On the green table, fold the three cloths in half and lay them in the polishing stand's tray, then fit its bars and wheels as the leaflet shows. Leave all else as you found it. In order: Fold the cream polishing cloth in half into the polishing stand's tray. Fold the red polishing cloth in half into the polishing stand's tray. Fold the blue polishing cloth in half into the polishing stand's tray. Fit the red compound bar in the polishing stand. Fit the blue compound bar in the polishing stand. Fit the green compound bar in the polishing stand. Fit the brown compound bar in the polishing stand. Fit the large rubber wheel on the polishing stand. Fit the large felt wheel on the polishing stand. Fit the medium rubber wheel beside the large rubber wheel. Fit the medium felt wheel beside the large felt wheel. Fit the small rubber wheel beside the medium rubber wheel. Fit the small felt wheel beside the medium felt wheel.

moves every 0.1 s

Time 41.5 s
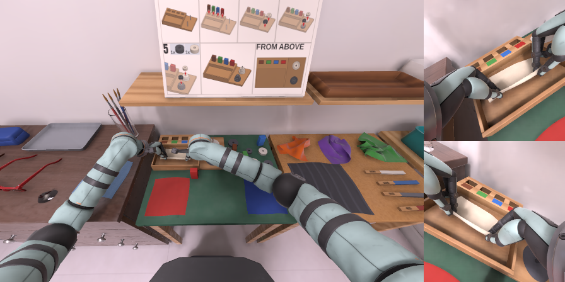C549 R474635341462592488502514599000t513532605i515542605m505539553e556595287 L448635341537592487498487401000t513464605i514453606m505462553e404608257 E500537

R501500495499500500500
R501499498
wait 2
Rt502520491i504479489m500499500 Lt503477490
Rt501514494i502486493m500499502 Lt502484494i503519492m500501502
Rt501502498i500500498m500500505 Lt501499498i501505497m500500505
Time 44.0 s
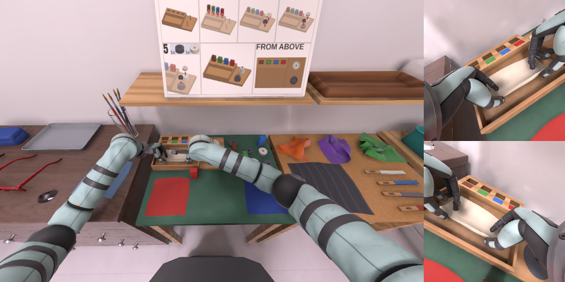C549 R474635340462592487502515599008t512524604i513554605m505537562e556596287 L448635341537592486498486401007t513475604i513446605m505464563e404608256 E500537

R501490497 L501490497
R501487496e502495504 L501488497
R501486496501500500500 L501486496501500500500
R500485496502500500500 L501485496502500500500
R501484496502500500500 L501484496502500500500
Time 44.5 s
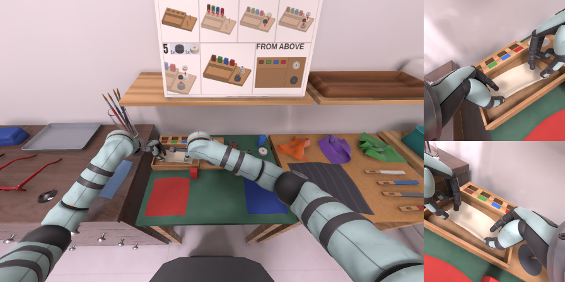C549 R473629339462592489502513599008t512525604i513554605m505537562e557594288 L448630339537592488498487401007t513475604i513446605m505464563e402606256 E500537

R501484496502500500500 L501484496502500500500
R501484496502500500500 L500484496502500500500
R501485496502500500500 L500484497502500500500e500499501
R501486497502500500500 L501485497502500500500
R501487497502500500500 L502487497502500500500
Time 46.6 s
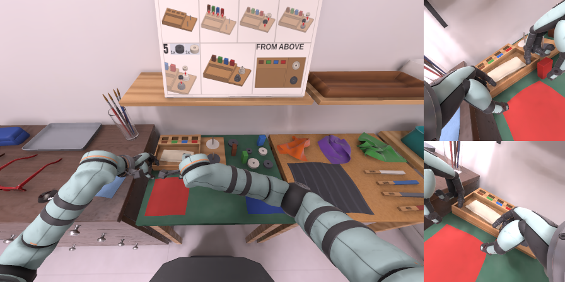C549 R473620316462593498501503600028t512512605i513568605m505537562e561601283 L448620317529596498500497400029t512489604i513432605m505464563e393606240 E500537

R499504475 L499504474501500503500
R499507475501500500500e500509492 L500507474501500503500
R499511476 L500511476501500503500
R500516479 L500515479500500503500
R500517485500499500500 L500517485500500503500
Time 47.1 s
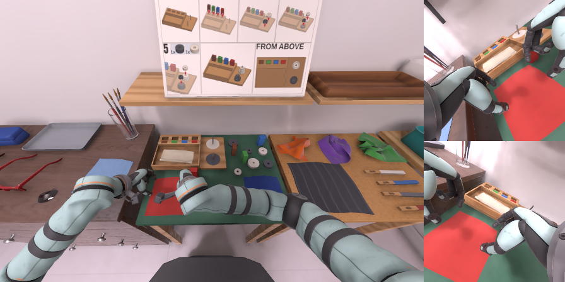C549 R472627303462593499500501600028t512512605i513568605m505537562e561607278 L447627303524597500501499400029t512489604i513432605m505464563e392609227 E500537

R500517491 L501518491
R501518494 L501519494
R501519496e504502498 L501518495
R501518497e504500499 L501517496
R501515498e503501499 L501516498
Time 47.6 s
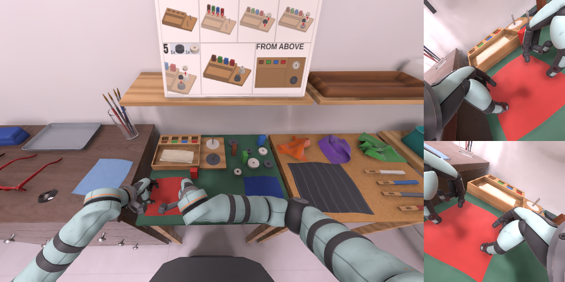C549 R472638301463593499500501600028t512512605i513568605m505537562e563609275 L447637300523597500501499400029t512489604i513432605m505464563e395612219 E500537

R501508498 L501509499
hold
hold
hold
R501500499 L500500499
R501504499 L500503499
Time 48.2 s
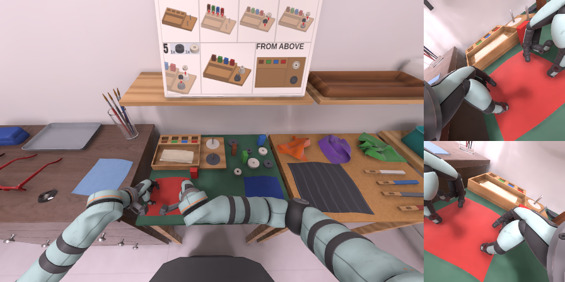C549 R473640300462593499500501600028t512512605i513568605m505537562e563609275 L447640300523597500501499400029t513489604i513432605m505464563e396612218 E500537

R501504500 L501502499
hold
L501500499
hold
R500500499 L501500500
L501501500
R500501499t501500500 Li499501500
Rt501499500
hold
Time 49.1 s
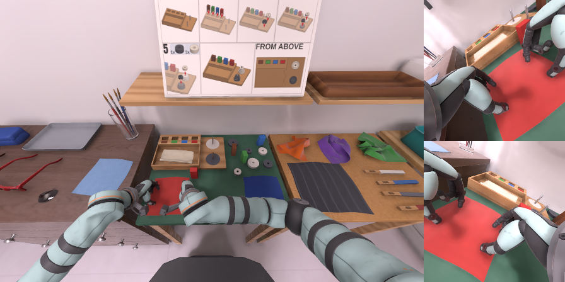C549 R472640301462593499500501600028t513511604i513567605m505537562e563610275 L447640301523597500500500400029t512490604i512432605m505464563e396612218 E500537

Lt501499500
hold
Rt500505500i500495500 Lt501495500i500505500
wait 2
Rt500505500
Ri500495500 Lt500495500i500505500
Rt500505500i500498500 Lt500499500
Ri500499500
R500500499t500505500 Li500505500
hold
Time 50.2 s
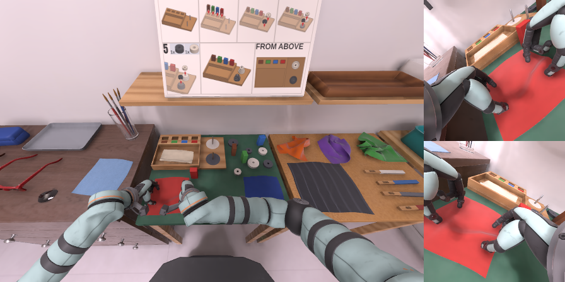C549 R472640301462593499500501600023t513516605i513567605m505537562e563610275 L447640301523597500501500400028t512489604i512434605m505464563e396612218 E500537

R500501499t500505500 Li500501500
Rt499505500 Lt501482497i502517496m500500498
Rt499506500 Lt503466490i504532489m500500497
Ri500499500 Lt505456482i507541481
Rt499507499 Lt504464482i506530483m500500497
R501501500 L500500500t503476487i504520489m500500497
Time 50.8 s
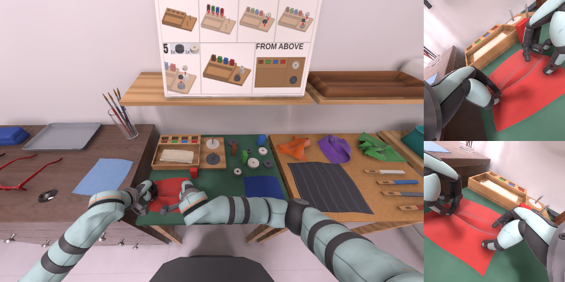C549 R472640301462593498499502600021t513518605i513567605m505537562e563610275 L447641301523597500501499400000t514465600i515459599m506464560e396613217 E500537

Rt500507499 L500501499t503476487
R501500500 L501501499t504475486i505522487m500500497
Rt500505500 L501501499t504474484i505524484
Rt499504500 Lt505473484i506525483m500500497
R500501499 Lt505473483i506526482
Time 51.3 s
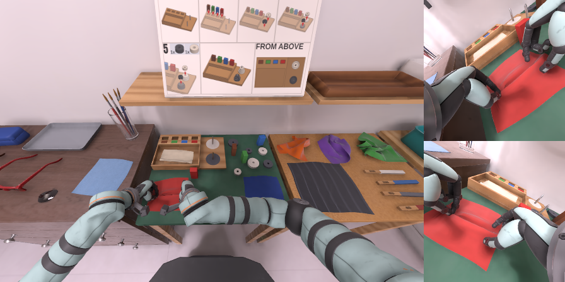C549 R472640301462593499499501600015t514524605i513567605m505537562e563610275 L447641301523597500501500400000t512463600i515458601m506464556e396613217 E500537

Rt499505500 Lt506472483m500500498
Rt499506500 Lt506472482i506527481m500499498
R500501500 Lt507471482
Rt499507499 Li505523482
Rt499509499 Lt508483489i502511493
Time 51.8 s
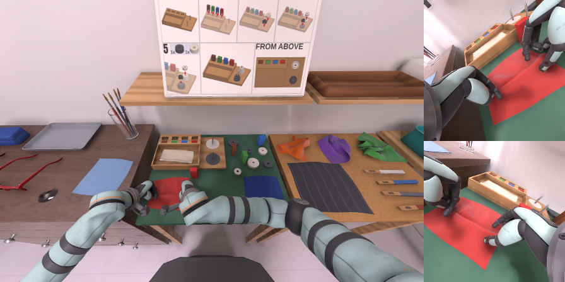C549 R472640301462593498499502600013t513526606i513567605m505537562e563610275 L447642301523597500501499400000t509451595i518475592m506462553e396613217 E500537

R501501501 L500499500t507486492i501507496
R501499500500500500500t500510499 Lt503516511i496480513m500502510
Rt500511499 Lt503517510i496482511
R500499499t500508499 L501499499t503516509i497485509
Rt500506499i500498500 Lt503512506i498492504
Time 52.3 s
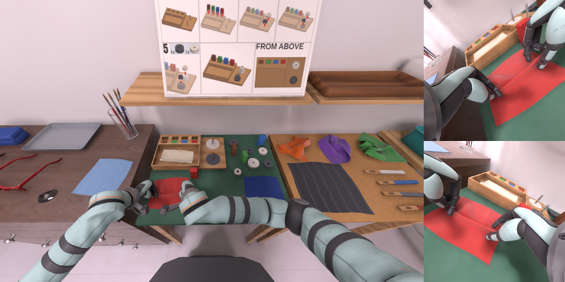C549 R472640300462593498499502600005t513534606i513566605m505537562e563610274 L447641301523597500501500400000t509453599i516466601m506463559e396613217 E500537

Rt500508497i500493499m500500499 Lt504511506i499494503
Rt501516494i502483497m500500498 Li499496502
Rt503530484i504469490m500500497 Lt504509505
Rt506537473i506462480 Lt505507505
Rm500500497
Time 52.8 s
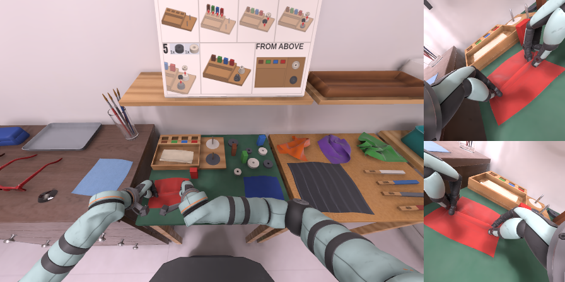C549 R472640300462593498499502600000t515546603i515557604m505537560e563610274 L447641301523597500501500400000t508454600i515464603m506463561e396613217 E500537

Lt505506504
Rm500500497 Lt506496498i502512494m500502500
Rt506534474 L500503498t509480488i506526482m500501499
Rm500500497 L500501498t511469478i509534470m500500498
L500498498t510470479i507529472m500500498
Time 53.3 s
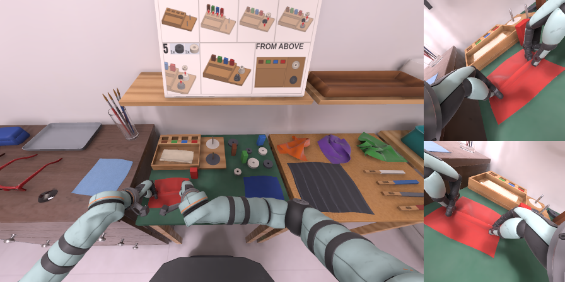C549 R472640300462593498499502600000t514546602i514558604m505538557e563610275 L447641301523597500501500400000t508450599i518476596m505461560e396613217 E500537

L500495499i505518481m500500498
Rm500500498 L501492500t510475482i503513487m500500498
Rm500500498 L501492499i502511490
Rm500500498 L501494499
Rm500500498 L501496499t509478484i503513488
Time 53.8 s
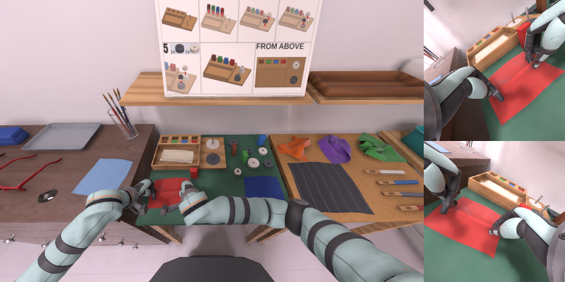C549 R472640300462593498499502600000t514546602i514558604m505538555e563610274 L447638300523597500501499400000t508446597i518479594m505456558e395612218 E500537

Rm500500498 Li504515485
Lt504518507i496479510m500504500
Lt503518506i497479510m500505502
Lm500506502
Lt505494496i502501500m500503501
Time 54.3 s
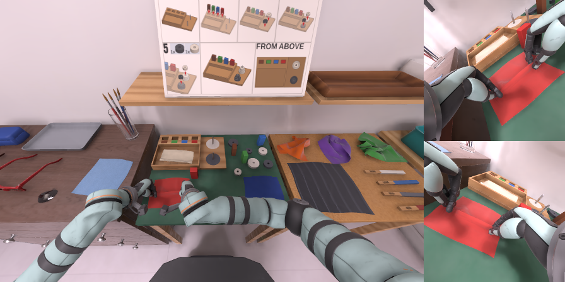C549 R472640300462593498499502600000t514546602i514558604m505538554e563610274 L447638300523597500501499400000t508455601i516468601m505460560e395612218 E500537

Lt504494497i502502500m500500498
L500498500500500499500t503500499i502497502m500500499
L500498500500500498500t502514503i500485505m500501501
L500499500500500497500t502522504i499479505m500501501
L500499501500500497500t502522504i499478504m500502503
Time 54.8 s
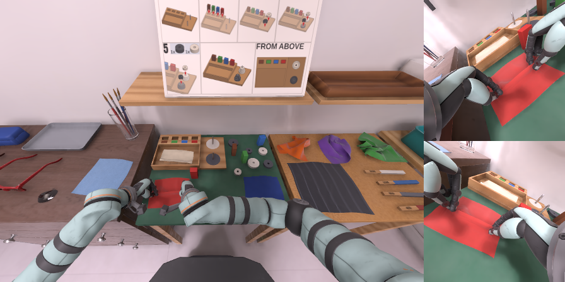C549 R472640300462593498499502600000t514546602i514558604m505538554e563610274 L447638301526597499501499400000t508463601i517458605m505462560e395612218 E500537

L500498501500500497500t502515502i499485502
L500498501500499497500
L500498501500499496500t501502500i499498499
L500498501501500496500
L500499500501500497500i498500499
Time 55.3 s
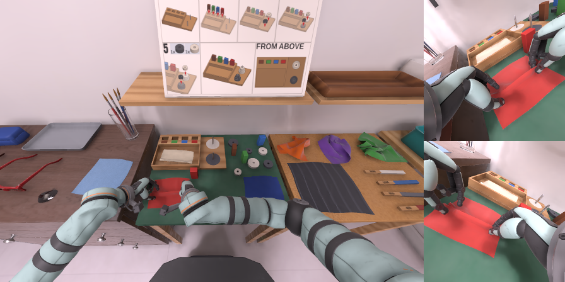C549 R472640300462593498499502600000t514546602i514558604m505538554e563610274 L447638302532595500501499400011t511478604i516444606m505463563e394611217 E500537

L500499500500500498500t501500501i498500500
hold
Lt502499501i498501500
hold
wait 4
L501499499
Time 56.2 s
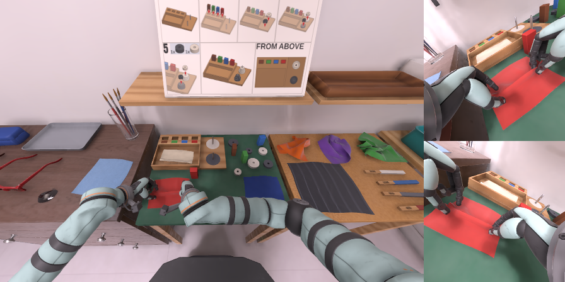C549 R472640300462593498499502600000t514546602i514558604m505538554e563610274 L447638302534594500501499400010t513477605i513444606m505463563e394611216 E500537

L501501499
L502503499500500501500
L502504499500500502500
L502504499500500502500
L501504499501500502500
